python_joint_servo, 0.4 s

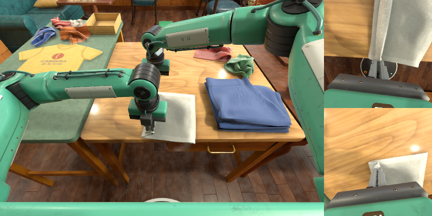R joints 106 6 -117 76 -67 71 68, 644 26 843, 0 -1 -100, -11 -99 1, 3. L joints 79 26 -81 123 84 -99 90, 418 43 844, 0 0 -100, -11 -99 0, 8. Torso joints 508. Base. Head 0 50. Camera 133 1 1295, 64 0 -77, 0 -100 0
right.servo_j([1.850, 0.105, -2.045, 1.318, -1.174, 1.238, 1.186])
right.gripper.move(0.003)
left.servo_j([1.380, 0.455, -1.418, 2.150, 1.461, -1.722, 1.564])
left.gripper.move(0.008)
torso.move(0.508)
base.move(0.000, 0.000, 0.000)
head.move(0.001, 0.873)

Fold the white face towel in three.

right.servo_j([1.836, 0.153, -2.068, 1.368, -1.203, 1.204, 1.189])
right.gripper.move(0.000)
left.servo_j([1.353, 0.397, -1.450, 2.117, 1.414, -1.706, 1.588])
left.gripper.move(0.007)
